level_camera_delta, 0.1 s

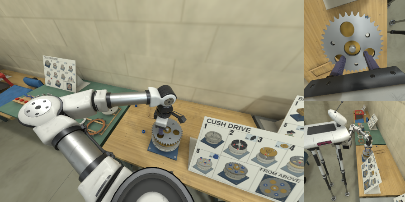R 56 473 299, 1 100 1, -32 1 -95, 55. Base. Camera 1467, 0 68 73, 100 0 0

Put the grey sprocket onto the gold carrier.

R500503500500500499485 B500500500
